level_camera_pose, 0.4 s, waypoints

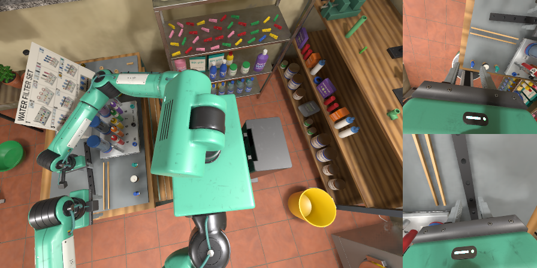R -583 888 120, 0 100 0, -95 0 -31, 40. L -389 706 -46, 0 100 0, -21 0 98, 50. Base. Camera 1836, -1 95 31, 100 1 0
R354722280500600500405500469040 L403677239500600500479500598050 B500500500

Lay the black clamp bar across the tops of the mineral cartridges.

R353728281500600501405500469040
